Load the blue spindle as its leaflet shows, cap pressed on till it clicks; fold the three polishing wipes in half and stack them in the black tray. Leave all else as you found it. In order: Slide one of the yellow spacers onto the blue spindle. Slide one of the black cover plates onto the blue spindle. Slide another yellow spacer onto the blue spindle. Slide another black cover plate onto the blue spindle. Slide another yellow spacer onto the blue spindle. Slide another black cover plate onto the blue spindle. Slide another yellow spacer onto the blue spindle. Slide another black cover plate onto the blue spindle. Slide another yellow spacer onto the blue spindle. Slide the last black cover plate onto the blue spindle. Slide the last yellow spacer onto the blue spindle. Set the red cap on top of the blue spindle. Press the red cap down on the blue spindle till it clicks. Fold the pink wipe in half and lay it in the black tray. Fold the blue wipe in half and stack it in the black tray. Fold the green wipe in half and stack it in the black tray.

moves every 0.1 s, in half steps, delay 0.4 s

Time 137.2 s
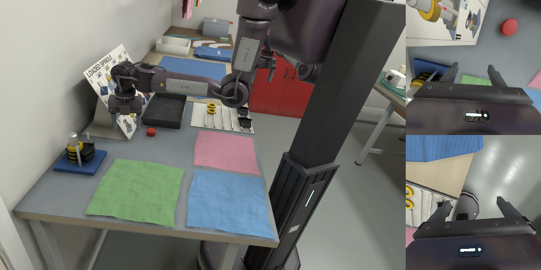C533 R596618573500600500591500541110e624573495 L447633444500600500599500511070e536577432

L525502534503538500500
L524502537501536502500
L524502537500536500500
L521500536500536500500
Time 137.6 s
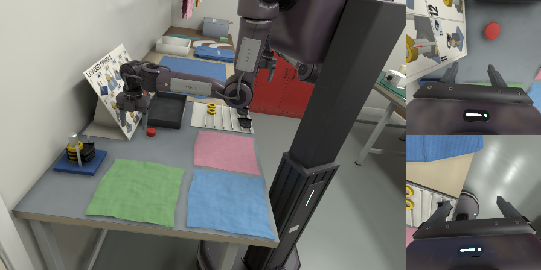C533 R596618573500600500591500541110e624573495 L452634452500600499598500483070e540577432

L521500536500536500500
L524500537500536500500
L524500537500536500500
L524500537500536500500
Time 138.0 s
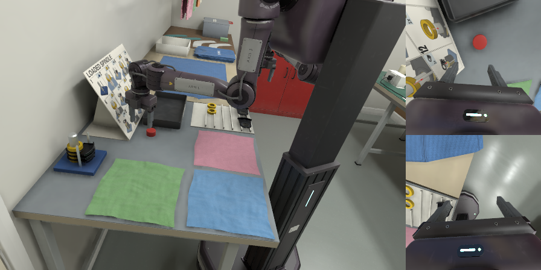C533 R596618573500600500591500541110e624573495 L457635460500600500589500455070e542577432

L524500537502536499500
L526500536502536499500
L527500535500538500500
L529500533501538502500
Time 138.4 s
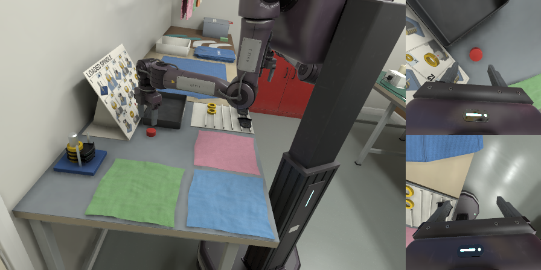C533 R596618573500600500591500541110e624573495 L461635469500600500573500432070e542577431

L531500532501536502500
L533500533500536500500
L535500531500536500500
L538500529502536499500
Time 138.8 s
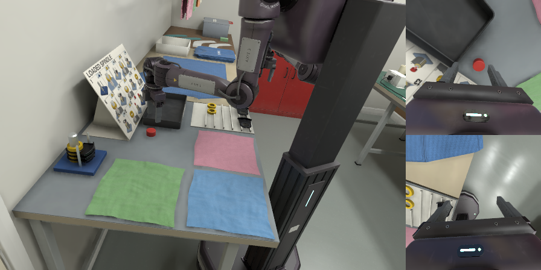C533 R596618573500600500591500541110e624573494 L467635477500600500551500414070e542577431

L542500527502536499500
L543500526500538500500
L544500523500538500500
L548500522500536500500
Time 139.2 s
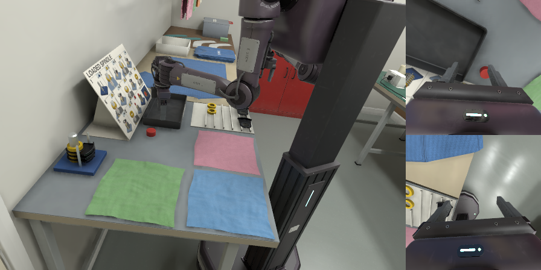C533 R596618573500600500591500541110e624573494 L474636485500600500524500403070e543577430

L552500521500536500500
L556502516500536500500
L559502514502536499500
L564500513502536499500
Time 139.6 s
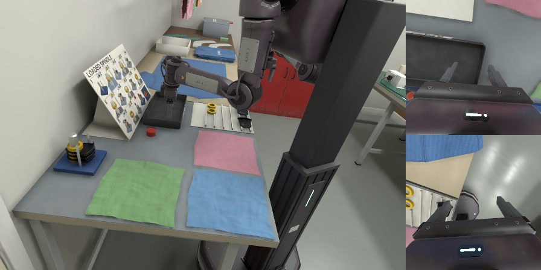C533 R596618573500600500591500541110e624573494 L483636490500600500495500400070e544577429

L570500511500536500500
L574502506500536500500
L577502504500538500500e503496470
L577502504500538500500e500496473
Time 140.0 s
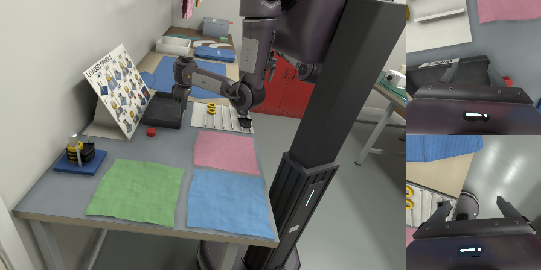C533 R596618573500600500591500541110e624573494 L495637495500600500468500405070e546577426

L577500504500536500500e493496480
L578500505500536500500
L580502504502536499500
L577502504500536497500
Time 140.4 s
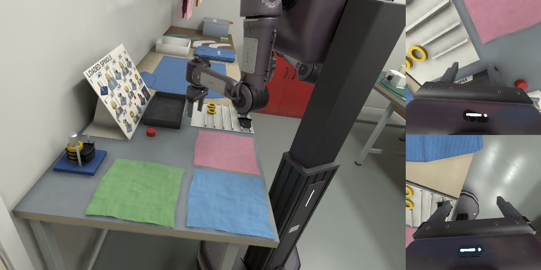C533 R596618573500600500591500541110e624573494 L511637497500600500442500418070e546576419

L577502504499536498500
L578502505500536500500
L577502504500536500500
L577500504500538500500
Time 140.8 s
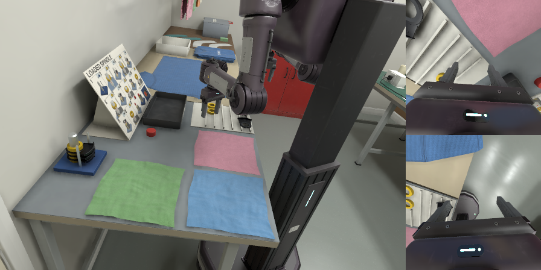C533 R596618573500600500591500541110e624573495 L528638498499600500422500438070e543575414

L577500504502538499500
L578502505502536499500
L577504504500534500500
L568508502499532498500
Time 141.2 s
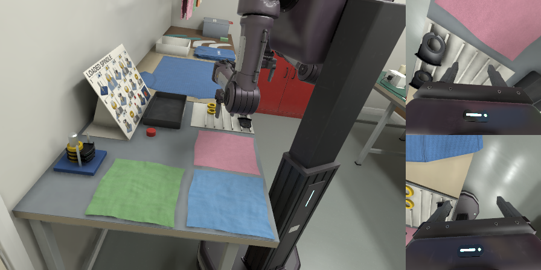C533 R596618573500600500591500541110e624573495 L546638499500600500407500462070e539576416

L557516503499528498500
L537530503502518499500
L517542500
L503542498
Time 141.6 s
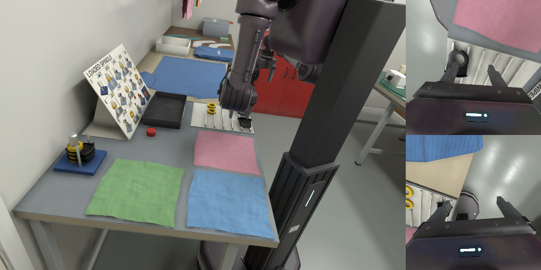C533 R596618573500600500591500541110e624573495 L563639501499600500401499490070e535577422

L498534497500500500500
L498518497
hold
L502498499
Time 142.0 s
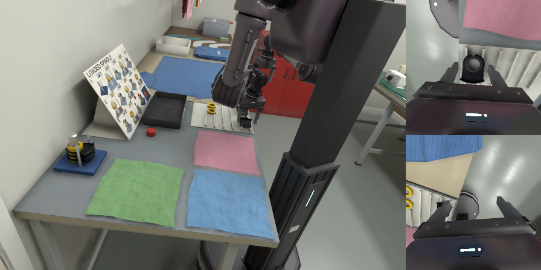C533 R596618573500600500591500541110e624573494 L571645501500600500400500504070e529577429

hold
hold
hold
hold
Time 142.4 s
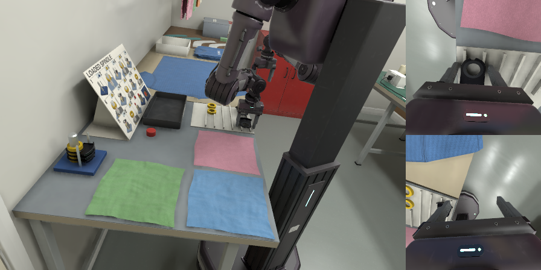C533 R596618573500600500591500541110e624573494 L571650501499600500400499504070e526576432

L499500498
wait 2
L502500499
hold
L500500497500500500460
L500498497500500500460
L499498498500500500460
hold
L500500497500500500460
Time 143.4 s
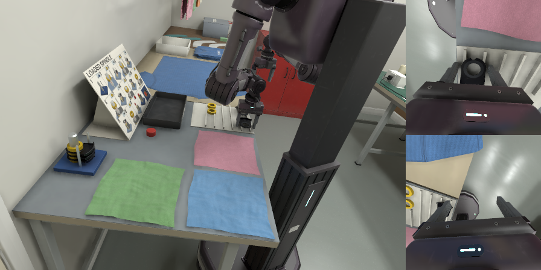C533 R596618573500600500591500541110e624573494 L571650501500600500400500504070e526576432

L502500499500500500490
L502500499500500500490
L500500497500500500490
hold
hold
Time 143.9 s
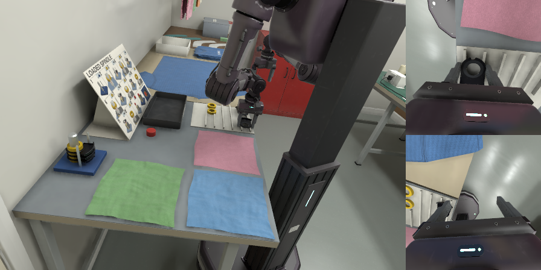C533 R596618573500600500591500541110e624573494 L571650501500600500400500504057e526576432

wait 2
L499486498
L499468498
L492454499500494500500
L478452496500488500500
L454466494500480500500
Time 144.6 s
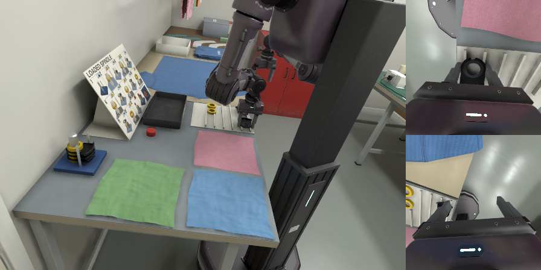C533 R596618573500600500591500541110e624573494 L571650501500600500400500504057e526576432

L435484492500470500500
L425494492500464500500
L424496493500464500500
L424496493501464502500
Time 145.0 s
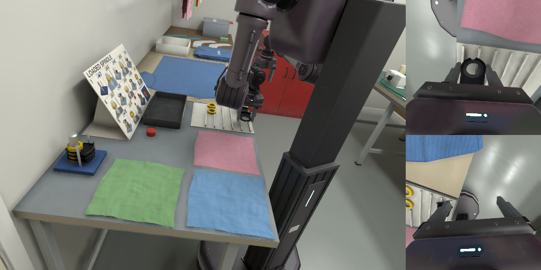C533 R596618573500600500591500541110e624573494 L567640501500600500400500498057e533577426

L424496493501464502500
L425496492500464500500
L426496494500464500500e526498491
L425496495500464503500
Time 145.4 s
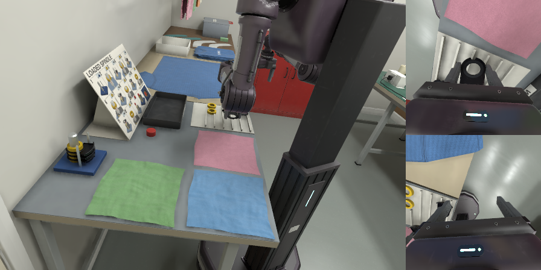C533 R596618573500600500591500541110e624573495 L551639500501600500404501471057e537576419

L424494493500464503500
L424494493500464500500
L425496492500464500500
L425496492501464502500
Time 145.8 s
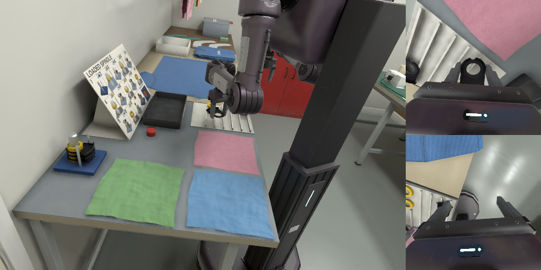C533 R596618573500600500591500541110e624573495 L534639499501600500416501446057e541576415

L425496492501464502500
L426494494500464500500
L428494493500464500500
L430494492498464501500
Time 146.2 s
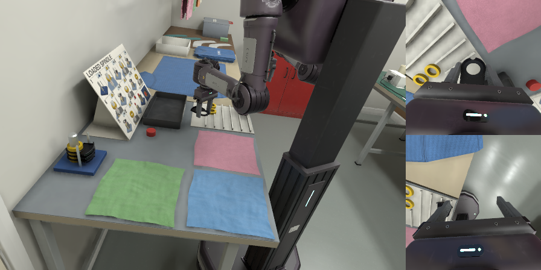C533 R596618573500600500591500541110e624573494 L517638497501600500435500424057e546576418

L433496486498464501500
L439496484501464502500
L444496481501464502500
L449494477498464501500
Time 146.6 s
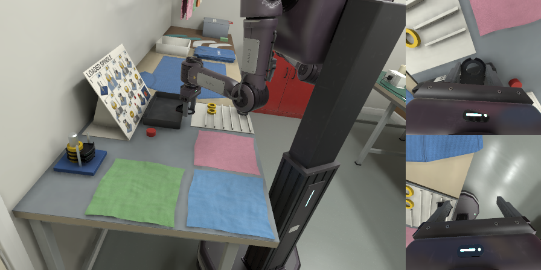C533 R596618573500600500591500541110e624573494 L500637496501600500458500409057e547577424

L452494475498464501500
L457496474501464502500
L458496473501464502500
L462496471500464500500
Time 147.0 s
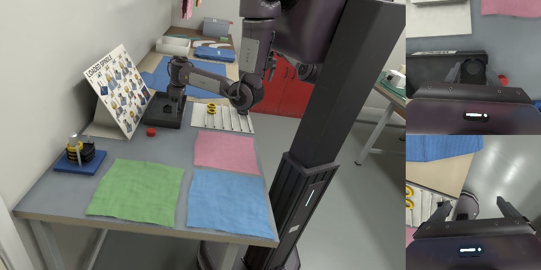C533 R596618573500600500591500541110e624573494 L487636492500600500485500401057e545577428

L465496471500464500500
L468496469500464500500
L469496468498464501500
L471496467498464501500
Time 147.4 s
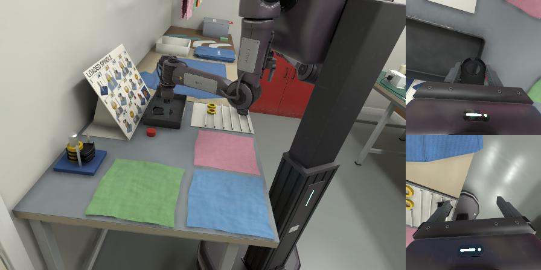C533 R596618573500600500591500541110e624573494 L477636487500600500514500401057e544577430

L473496465500464500500
L474496464500464500500
L476496463500464500500
L477496462501464502500
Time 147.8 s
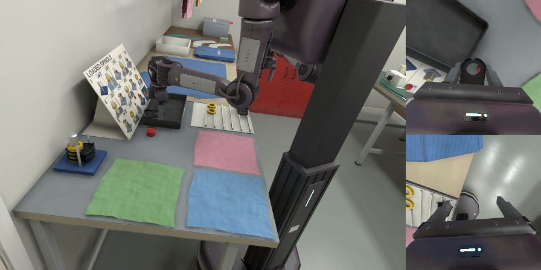C533 R596618573500600500591500541110e624573494 L469635480500600500541500409057e543577432

L479496461500464503500
L481496460498464501500
L482496461500464500500
L482496461500464500500
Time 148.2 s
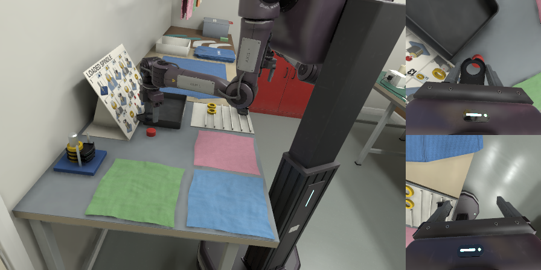C533 R596618573500600500591500541110e624573494 L463635472501600500565500424057e542577432

L482496461500464500500
L480496462500464500500
L480494462500464500500
L480494462498464501500
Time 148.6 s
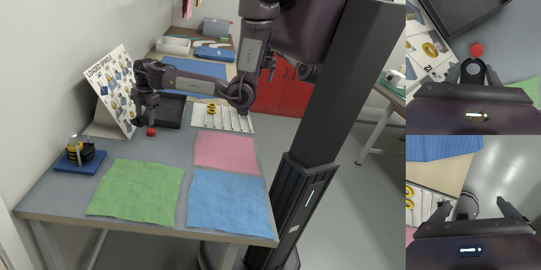C533 R596618573500600500591500541110e624573494 L458634464500600500583500445057e542577432

L480494462498464501500
L482494461500464500500
L480494462500464500500
L480494465500464500500
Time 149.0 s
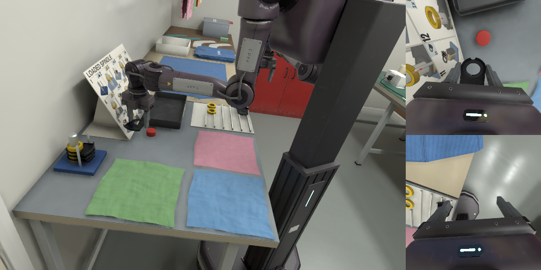C533 R596618573500600500591500541110e624573494 L453634455500600500595500470057e541577433

L480492465500464500500
L481492464500464500500
L481492464498464501500
L480490465498464501500
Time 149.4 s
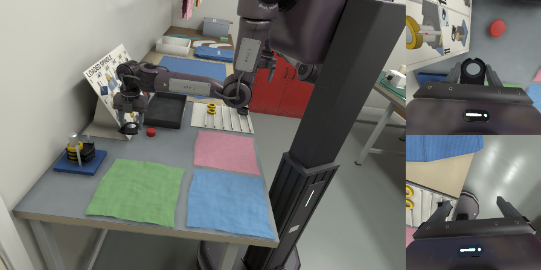C533 R596618573500600500591500541110e624573494 L449633447500600500600500498057e538577433

L479490468500464500500
L481490470500464500500
L479488468500464500500
L481488470500464500500
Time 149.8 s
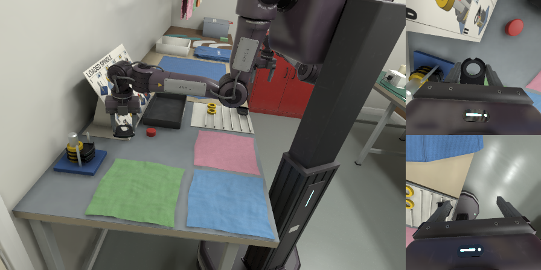C533 R596618573500600500591500541110e624573494 L444631440500600500596500526057e535577433

L478488469500464500500
L479488471500464500500
L479486471498464501500
L479486471500464503500
